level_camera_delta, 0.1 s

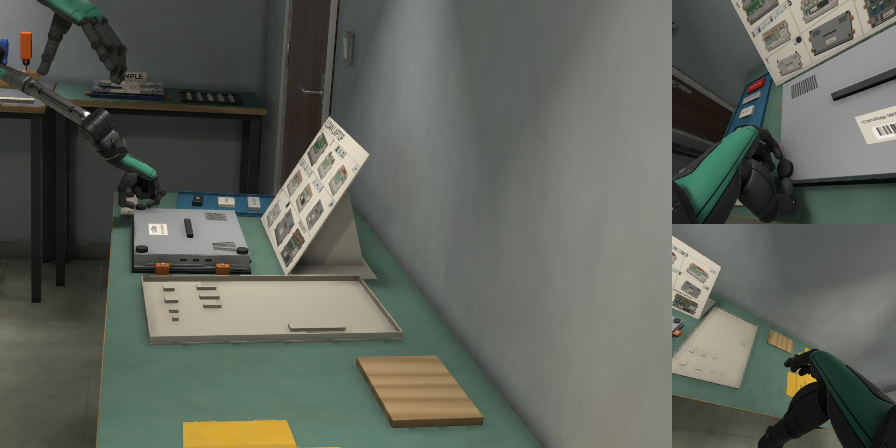R -374 215 1495, 0 100 0, 100 0 -6, 96, tips 15 -12 123, 21 106 124, 4 106 125, -13 107 122, -28 104 102. L -402 617 2160, -1 100 -1, -83 -1 -56, 16, tips 17 -25 107, 17 -69 108, 6 -44 74, -10 -40 66, -21 -40 59. Base. Camera 658, 2 27 96, 100 -8 0

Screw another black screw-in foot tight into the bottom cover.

R501500500 L500500500501443500500t500500500i500500500m500500500r500499499l500500500 B500500500
